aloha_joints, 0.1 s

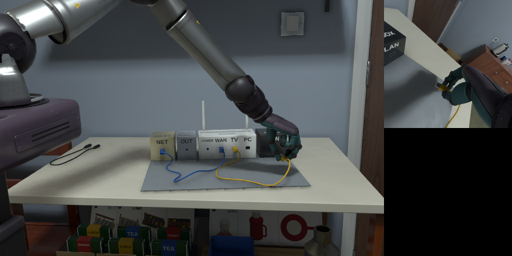R joints 32 67 -22 75 -31 5 70, 499 -501 67, 7 -4 -100, 28 -96 6, 9, tips 15 36 124, 25 59 125, 6 60 125, -10 43 56, -22 42 51. Torso joints 774. Base. Camera -513 -498 386, 94 24 -23, 24 -97 -3
[0.564, 1.176, -0.376, 1.317, -0.535, 0.080, 1.220, 0.09, 0.015, 0.036, 0.124, 0.025, 0.059, 0.125, 0.006, 0.060, 0.125, -0.010, 0.043, 0.056, -0.022, 0.042, 0.051, 0.774, 0.000, 0.000, 0.000]

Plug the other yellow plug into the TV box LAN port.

[0.581, 1.198, -0.373, 1.266, -0.522, 0.115, 1.224, 0.00, 0.019, 0.056, 0.117, 0.021, 0.047, 0.121, 0.006, 0.049, 0.120, -0.011, 0.043, 0.056, -0.021, 0.041, 0.052, 0.774, 0.000, 0.000, 0.000]
